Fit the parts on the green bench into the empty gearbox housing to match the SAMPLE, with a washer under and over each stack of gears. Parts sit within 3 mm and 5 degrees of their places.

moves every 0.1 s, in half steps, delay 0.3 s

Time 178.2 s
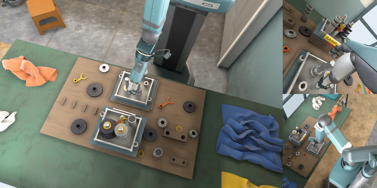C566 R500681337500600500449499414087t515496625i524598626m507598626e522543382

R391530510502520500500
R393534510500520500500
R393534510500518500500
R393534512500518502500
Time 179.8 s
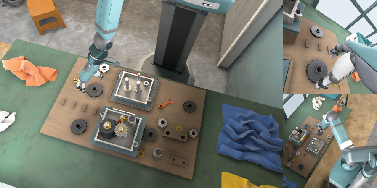C566 R447693341500600500423500436087t515496625i524598626m507598626e497561388

R500552498
R500542500
R500528500
R500514500
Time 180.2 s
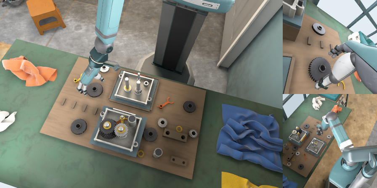C566 R446700341500600500423500436087t515496625i524598626m507598626e495567386

hold
hold
hold
Rt500504500i500496500m500496500
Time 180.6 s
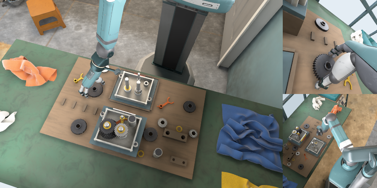C566 R446706341500600500424500436087t515496625i524598626m507598626e493573385

hold
Rt500504500i500496500
Rt500504500i500496500m500495500
Rt500504500m500495500
Rt500504500i500496500m500495500
Rt500504500i500496500m500495500
Rt500504500i500501500m500495500
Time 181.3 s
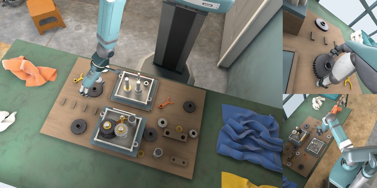C566 R446706341499600499424499436078t515501625i524592626m507595625e493573385

Rt500504500m500495500
Rt500499500m500495500
Rt500504500i500498500m500498500
Rt500511500i500494500m500495500
Rt501518500i500491500m500492500
hold
R500494500t501518499i499491500m500490499
R500480500
R506454499
R518428500500498500500
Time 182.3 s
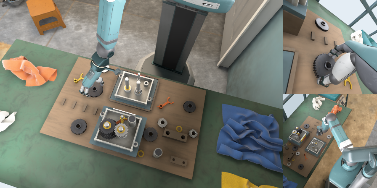C566 R446706341500600500424500436070t515505625i524589626m507590625e493573385

R537410498500494500500
R558406499500492500500
R574410498500490500500
R584418499500488498500
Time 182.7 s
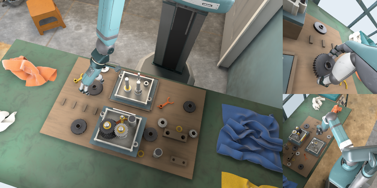C566 R447701341500600500424500435069t515505624i524589625m506590625e495566387

R591424498500486498500
R595430497500484498500
R597438498500484498500
R597448498500484498500
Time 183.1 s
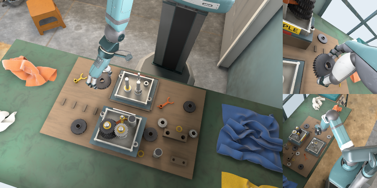C566 R462681341500600500428499430069t515505624i524589625m506590625e506548390

R581474496500486498500
R550508495500490500500
R524524495
R509516498
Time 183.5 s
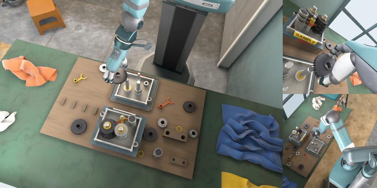C566 R478670341500600500435500424069t515505624i524589625m506590625e519535393

hold
hold
hold
R500508500
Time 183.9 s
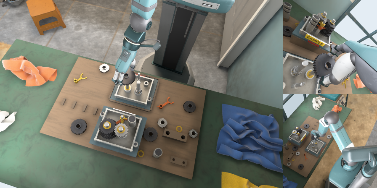C566 R487671341500600500440500420069t515505624i524589625m506590625e520536391

R502516502
R502522502
R500528500
R500552500
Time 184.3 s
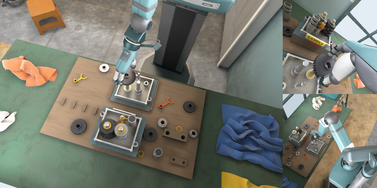C566 R487671341500600500440500420069t515505624i524589625m506590625e520536391

R500576500
R500590500
R500586500500500500500
R502558502
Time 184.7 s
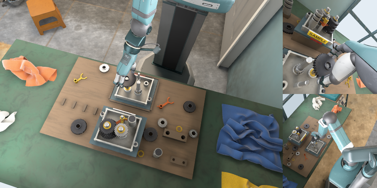C566 R487677341500600500440500420069t515505624i524589625m506590625e517542387

R502528502
R500508500
hold
hold
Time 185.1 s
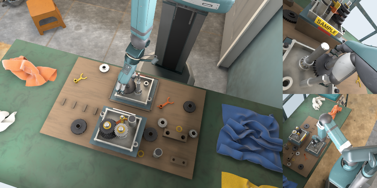C566 R487695341500600500440500420069t515505624i524589625m506590625e511556379

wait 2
R502500500t500509500i500496500m500495500
Rt500499500i500499500m500499500
Rt500498500i500502500m500502500
Rt500496500i500504500m500504500
R500500502t500494500i500506500m500506500
hold
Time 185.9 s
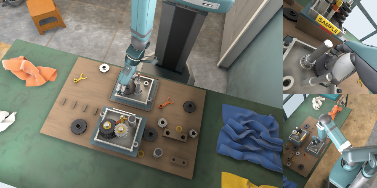C566 R487697341500600500440500420071t515504624i524590625m506590625e511557378

Rt500498500i500502500m500502500
hold
Rm500499500
hold
R500494500
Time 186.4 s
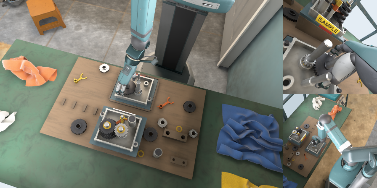C566 R487697341500600500440500420083t515498624i524595625m506596625e510557378

R500484500
R500474500
R500468500
R502474500
R500486500
hold
